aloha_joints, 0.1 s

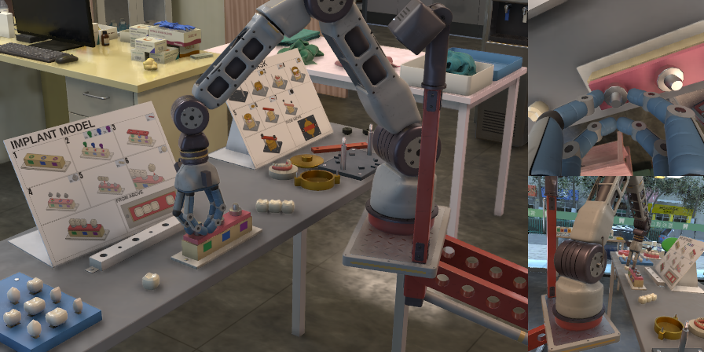R joints -37 26 108 10 48 157, 685 331 77, -12 8 -99, -61 -79 1, 26, tips 18 -21 147, 18 21 147, -18 7 143, -18 -6 143. Torso joints 369. Base. Camera 82 1785 826, 28 -88 -37, -95 -30 0
[-0.641, 0.462, 1.886, 0.179, 0.846, 2.749, 0.20, 0.018, -0.021, 0.147, 0.018, 0.021, 0.147, -0.018, 0.007, 0.143, -0.018, -0.006, 0.143, 0.369, 0.000, 0.000, 0.000]

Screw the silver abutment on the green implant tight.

[-0.641, 0.461, 1.887, 0.179, 0.846, 2.756, 0.20, 0.018, -0.020, 0.147, 0.018, 0.021, 0.146, -0.018, 0.008, 0.142, -0.018, -0.006, 0.142, 0.369, 0.000, 0.000, 0.000]
